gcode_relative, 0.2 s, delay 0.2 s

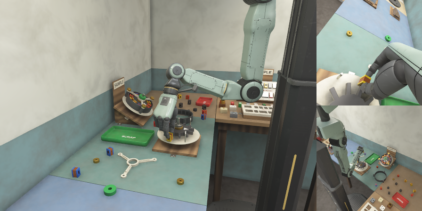R 392 184 97, -4 -16 -99, 26 95 -17, 7, tips 20 38 149, 21 75 150, 9 54 76, -13 51 67. Base. Camera 204 1029 512, 26 -91 -32, -96 -27 0

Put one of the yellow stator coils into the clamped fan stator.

G91 G1 X0.3 Y-1.6 Z-0.1 A3.1 B-0.7 C-1.0 S0.0
